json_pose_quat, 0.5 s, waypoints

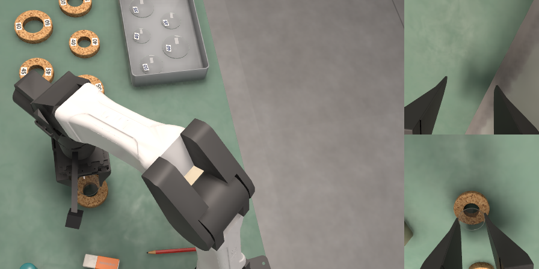R 295 -111 850, 2 -4 -100, 8 100 -3, 39. L 397 292 904, -3 -4 -100, -5 100 -4, 75. Camera 15 -126 1705, 35 -23 -91, -28 -95 13
{"right": {"position": [0.295, -0.111, 0.850], "rotation": [0.010, 0.042, 0.999, -0.018], "gripper": 0.039}, "left": {"position": [0.397, 0.292, 0.904], "rotation": [0.013, 0.025, -0.999, 0.020], "gripper": 0.075}}

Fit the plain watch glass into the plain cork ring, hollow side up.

{"right": {"position": [0.296, -0.109, 0.841], "rotation": [0.017, 0.063, 0.998, -0.012]}}
